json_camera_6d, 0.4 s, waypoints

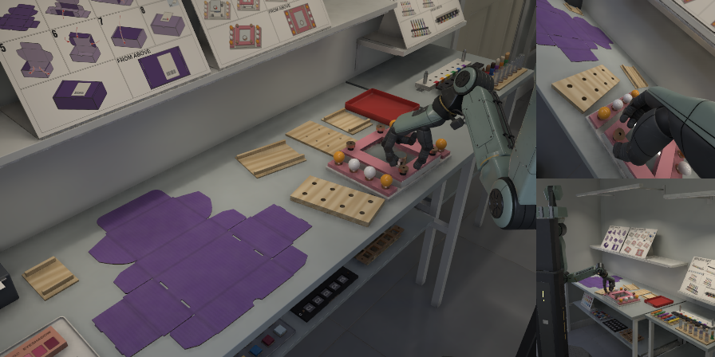R 362 -46 1361, 2 83 56, -91 -22 36, 41, tips 19 26 148, 31 86 150, 8 86 150, -13 48 80. Base. Camera 1623, -2 -82 -57
{"arm": {"position": [0.362, -0.046, 1.361], "rotation": [-0.424, 0.519, -0.742, -0.905, -0.225, 0.360], "gripper": 0.041, "thumb": [0.019, 0.026, 0.148], "index": [0.031, 0.086, 0.150], "middle": [0.008, 0.086, 0.150], "ring": [-0.013, 0.048, 0.080]}, "base": [0.000, 0.000, 0.000]}

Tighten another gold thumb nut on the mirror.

{"arm": {"position": [0.361, -0.040, 1.366], "rotation": [-0.428, 0.519, -0.740, -0.903, -0.223, 0.366], "gripper": 0.041, "thumb": [0.019, 0.026, 0.148], "index": [0.031, 0.086, 0.150], "middle": [0.008, 0.086, 0.150], "ring": [-0.013, 0.048, 0.079]}, "base": [0.000, 0.000, -0.001]}
